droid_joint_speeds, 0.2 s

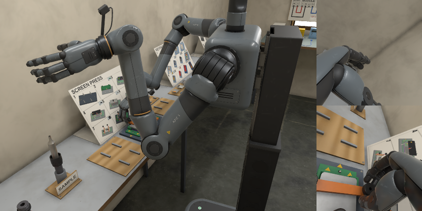R joints 84 50 -123 101 17 -9 77, 531 -43 863, 1 -1 -100, 56 83 0, 27, tips 17 25 124, 25 68 125, 6 68 125, -13 40 67. L joints 26 19 14 140 -23 -99 108, 483 431 1347, 98 6 -17, 9 -98 16, 96, tips 17 13 122, 29 -106 123, 6 -107 125, -18 -107 121. Torso joints 728. Base. Camera -34 920 1545, 34 -81 -48, -93 -37 -3

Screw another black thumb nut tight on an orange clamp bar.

[0.33, -0.52, -0.61, -1.01, -0.41, 2.02, -0.73, 0.72, 0.000, 0.000, 0.000, 0.000, 0.000, 0.000, 0.000, 0.000, 0.000, 0.000, 0.000, 0.000, -0.12, -0.06, -0.03, 0.05, -0.04, 0.08, 0.04, 0.00, 0.000, 0.000, 0.000, 0.000, 0.000, 0.000, 0.000, 0.000, 0.000, 0.000, 0.000, 0.000, 0.033, 0.000, 0.000, 0.00]
